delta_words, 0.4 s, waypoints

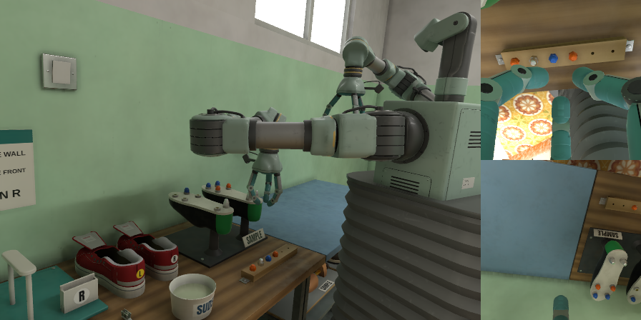R 373 40 1130, 0 100 0, -86 0 -51, 142, tips 0 -82 147, 71 41 147, -71 41 147. L 93 288 962, -1 100 0, 26 1 97, 25, tips 0 20 146, 18 -11 146, -17 -10 146. Base. Camera 483, 1 17 99, 100 -6 0

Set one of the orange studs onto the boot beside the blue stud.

R right 0 tipaway 0 L right 40 down 90 near 10 ccw 60 open 1t500500500i500500500m500500500 B500500500
